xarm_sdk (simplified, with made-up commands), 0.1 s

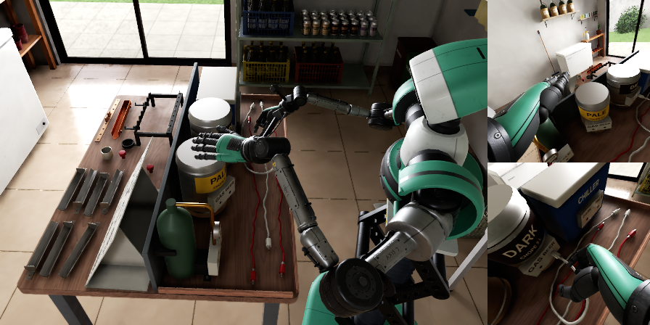R 562 -294 137, 33 63 -71, 62 -70 -34, 27, tips 15 18 124, 15 77 126, 6 44 74, -10 40 66, -22 39 60. L 526 142 388, 18 -42 -89, -97 5 -22, 29, tips 55 -104 74, 26 -142 99, 4 -153 102, -17 -145 98, -40 -123 85. Base. Camera 260 875 1080, 22 -70 -68, -95 -30 0
right.set_servo_cartesian([561.7, -293.7, 136.6, -154.4, -38.4, 24.9])
right.set_gripper_position(243)
right.move_thumb(15.1, 17.7, 124.2)
right.move_index(14.7, 76.6, 125.6)
right.move_middle(6.4, 43.7, 74.3)
right.move_ring(-9.6, 40.1, 66.3)
right.move_little(-21.6, 39.3, 59.7)
left.set_servo_cartesian([525.5, 141.8, 387.8, -166.1, -23.8, -98.4])
left.set_gripper_position(255)
left.move_thumb(55.3, -103.7, 74.4)
left.move_index(26.5, -142.0, 99.0)
left.move_middle(4.5, -152.9, 102.3)
left.move_ring(-17.3, -145.1, 97.5)
left.move_little(-40.3, -122.9, 85.0)
base.move(0.0, 0.0, 0.0)

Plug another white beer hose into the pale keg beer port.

right.set_servo_cartesian([561.7, -292.5, 136.8, -154.5, -38.4, 25.0])
right.set_gripper_position(242)
right.move_thumb(15.2, 17.1, 124.3)
right.move_index(14.7, 76.0, 124.8)
right.move_middle(6.4, 43.9, 73.6)
right.move_ring(-9.7, 40.1, 66.4)
right.move_little(-21.5, 39.3, 59.7)
left.set_servo_cartesian([525.7, 143.4, 387.5, -166.1, -23.9, -98.4])
left.move_thumb(54.8, -103.9, 74.4)
left.move_index(26.8, -145.0, 95.0)
left.move_middle(4.8, -152.7, 102.4)
left.move_ring(-17.3, -145.2, 97.5)
left.move_little(-40.4, -122.9, 85.1)
base.move(-12.6, 38.9, -2.4)
